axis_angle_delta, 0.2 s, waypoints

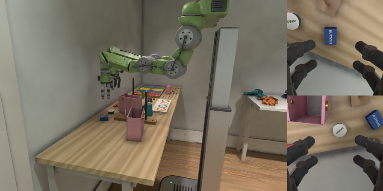R 612 -74 204, -1 0 -100, 18 98 0, 62, tips 18 -39 147, 18 39 147, -18 39 146, -18 -39 147. L 602 79 174, -1 0 -100, -42 91 1, 61, tips 18 39 146, 18 -39 146, -18 -38 146, -18 39 146. Base. Camera 58 1173 487, 24 -94 -25, -97 -25 2

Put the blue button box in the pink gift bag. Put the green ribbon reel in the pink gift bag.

right position: 1.8 1.2 -3.4; rotation: 0.09 -0.54 0.83 0.5; gripper: 6.2; thumb: 0.0 0.0 0.0; index: 0.0 0.1 0.0; middle: 0.0 0.0 0.0; ring: 0.0 0.0 0.0
left position: 1.7 -0.2 -3.0; rotation: -0.40 -0.24 0.88 0.9; gripper: 6.2; thumb: 0.0 0.0 0.0; index: 0.0 0.0 0.0; middle: 0.0 0.0 0.0; ring: 0.0 0.0 0.0
base: 0.0 0.0 0.0
